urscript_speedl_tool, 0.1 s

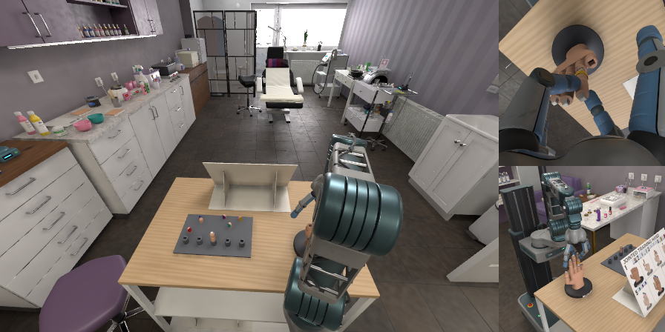R 253 527 441, 0 100 0, -11 0 99, 12, tips 0 -15 156, 99 0 156, 0 16 156, -97 0 156. Base. Camera 752, 0 59 81, 100 0 0

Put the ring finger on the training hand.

speedl(in_tool([0.001, 0.002, 0.041, 0.00, 0.00, 0.00]), a=5)
rq_move(255)
set_thumb([0.000, 0.000, 0.000])
set_index([0.000, 0.000, 0.000])
set_middle([0.000, 0.000, 0.000])
set_ring([0.000, 0.000, 0.000])
set_base([0.000, 0.000, 0.00])
